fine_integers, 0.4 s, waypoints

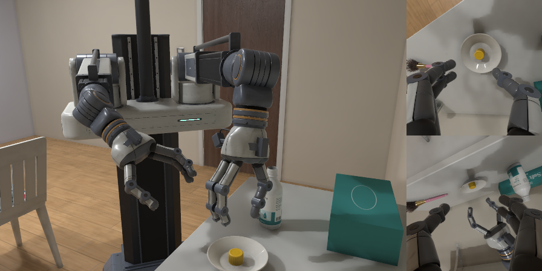R 644 -42 115, 62 56 -55, -52 82 24, 84, tips 0 -52 146, 12 50 147, -12 50 147. L 754 55 104, 18 -18 -97, -32 92 -23, 62, tips 0 40 146, 12 -39 147, -12 -39 147. Camera 1213 -144 377, -92 27 -27, 29 96 -1
64362,-4239,11547,-4773,21633,5869,8446,0,-5191,14552,1151,4964,14669,-1152,4966,14668,75440,5492,10363,-5082,29331,-3075,6207,0,3988,14571,1151,-3928,14663,-1152,-3929,14663

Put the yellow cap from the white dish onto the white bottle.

64990,-3688,10179,-7513,20281,4339,7528,0,-4808,14553,1151,4564,14669,-1152,4566,14668,75686,4893,6320,-1780,30060,-903,4829,0,3280,14571,1152,-3151,14666,-1152,-3152,14665
